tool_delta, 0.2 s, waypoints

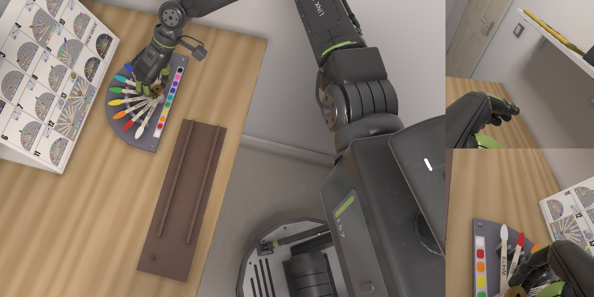R -177 974 558, 1 100 0, -76 1 -66, 18, tips 14 31 123, 24 64 125, 6 64 124, -10 40 59, -21 40 53. L -167 623 -102, -80 35 48, 51 -3 86, 96, tips 15 12 123, 21 -106 124, 4 -106 125, -13 -107 122, -28 -104 102. Base. Camera 1035, -1 93 37, 100 1 0

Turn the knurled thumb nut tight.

R500501499500500532486t503518494i498490497m500491497r500501498l500500499 L500500500500500500500 B500500500
